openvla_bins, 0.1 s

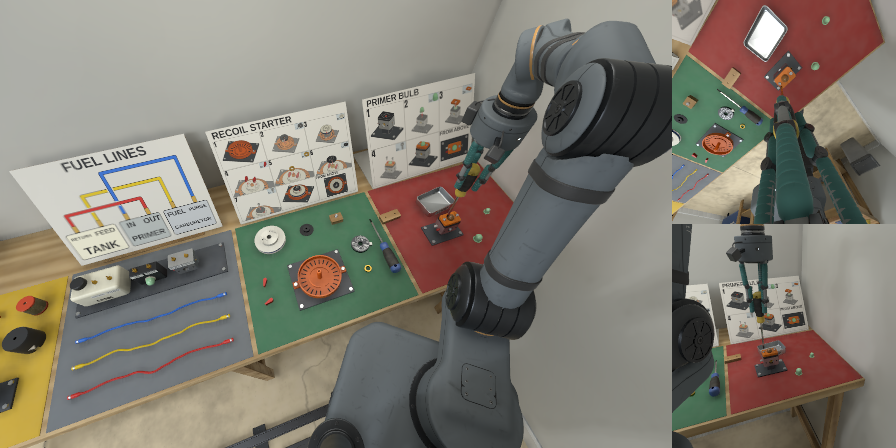R 326 -107 681, 0 55 83, 95 -26 18, 32. Camera 771, 0 -54 -84

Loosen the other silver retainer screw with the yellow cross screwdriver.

128 128 128 128 128 128 30
